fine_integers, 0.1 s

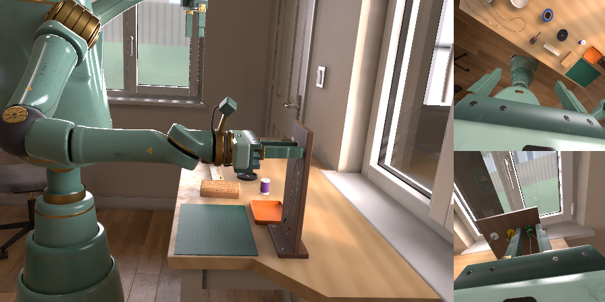R 415 -633 1101, 95 -30 1, -30 -95 0, 26. L 412 -8 1323, 0 0 -100, 0 -100 0, 110. Camera 19 -1213 1279, 39 88 -26, 92 -39 6
41502,-63283,110146,20479,-3229,20641,2630,41205,-837,132345,-31415,-18,-3,11000

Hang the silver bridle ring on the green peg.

41303,-63249,110112,20474,-3223,20640,2682,41214,-850,132341,-31416,-38,-1,11000
